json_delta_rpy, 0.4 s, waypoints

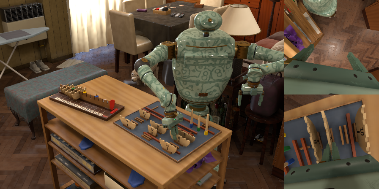R 627 -225 38, 21 20 -96, 69 -72 0, 5. L 372 234 95, 0 0 -100, 0 100 0, 110. Base. Camera 1999 -391 1016, -88 -1 -47, 0 100 -1

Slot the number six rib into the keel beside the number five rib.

{"right": {"position": {"x": 0.4, "y": 0.0, "z": 8.4}, "rotation": {"roll": 0.0, "pitch": -0.1, "yaw": -0.5}, "grip": 0.00}, "left": {"position": {"x": 0.4, "y": -0.3, "z": 0.0}}, "base": {"forward": -0.3, "left": 0.0, "turn_left": 0.0}}
